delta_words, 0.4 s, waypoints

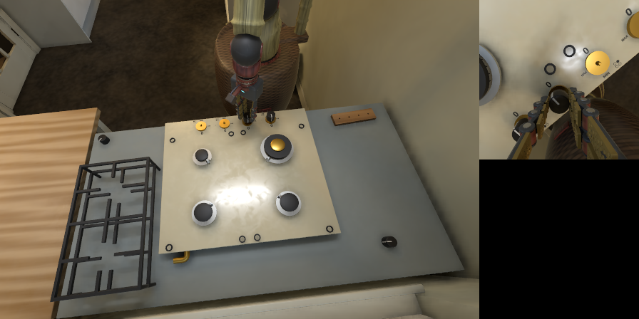R 6 655 490, 1 100 1, -83 0 56, 31. Base. Camera 747, -3 91 42, 100 4 0

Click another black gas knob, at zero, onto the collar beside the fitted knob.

R down 14 close 10 B500500500
